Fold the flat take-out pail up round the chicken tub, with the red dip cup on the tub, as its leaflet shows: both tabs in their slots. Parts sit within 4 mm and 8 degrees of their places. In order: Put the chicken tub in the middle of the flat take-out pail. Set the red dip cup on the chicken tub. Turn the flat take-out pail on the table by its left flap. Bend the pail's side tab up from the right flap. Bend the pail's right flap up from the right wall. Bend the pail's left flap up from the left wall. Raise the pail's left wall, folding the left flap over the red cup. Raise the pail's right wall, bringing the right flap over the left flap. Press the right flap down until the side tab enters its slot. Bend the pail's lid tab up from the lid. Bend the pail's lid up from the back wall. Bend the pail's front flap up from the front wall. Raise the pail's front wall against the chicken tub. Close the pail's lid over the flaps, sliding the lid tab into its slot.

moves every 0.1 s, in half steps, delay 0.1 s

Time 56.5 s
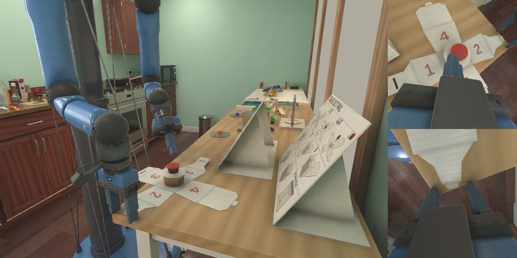C516 R459594379502600503583500444057e403524434 L488572429529567432408500461000e451524546

hold
R503502497499500498497
hold
R504502499497500499497
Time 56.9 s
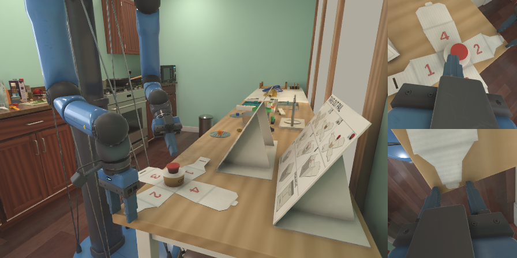C516 R458594379502600504583501444053e403524434 L488572429529567432408500461000e451524546

hold
R504502499499500498497
hold
R502504499499500498497
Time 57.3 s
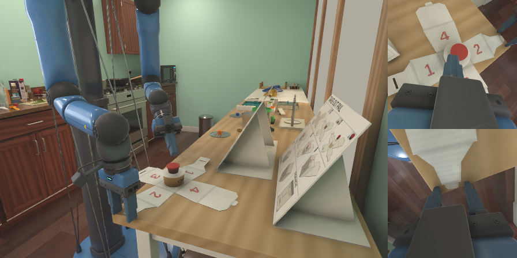C516 R459594379502600503583500444047e403524434 L488572429529567432408500461000e451524546

hold
R501504497499500498497
hold
R503502497499500498497
